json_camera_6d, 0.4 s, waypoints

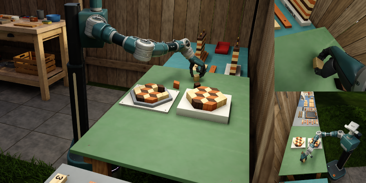R 375 -104 1735, -1 91 42, 100 1 1, 33, tips 15 23 125, 24 71 126, 6 70 126, -10 40 66, -22 39 59. Base. Camera 650, 1 -91 -41
{"arm": {"position": [0.375, -0.104, 1.735], "rotation": [-0.003, -0.420, 0.908, 1.000, 0.010, 0.008], "gripper": 0.033, "thumb": [0.015, 0.023, 0.125], "index": [0.024, 0.071, 0.126], "middle": [0.006, 0.070, 0.126], "ring": [-0.010, 0.040, 0.066], "little": [-0.022, 0.039, 0.059]}, "base": [0.000, 0.000, 0.000]}

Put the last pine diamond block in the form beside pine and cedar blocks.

{"arm": {"position": [0.375, -0.112, 1.732], "rotation": [0.006, -0.419, 0.908, 1.000, 0.013, -0.001], "gripper": 0.016, "thumb": [0.016, 0.034, 0.122], "index": [0.023, 0.066, 0.124], "middle": [0.006, 0.067, 0.123], "ring": [-0.010, 0.040, 0.062], "little": [-0.020, 0.039, 0.056]}, "base": [0.000, 0.000, 0.000]}
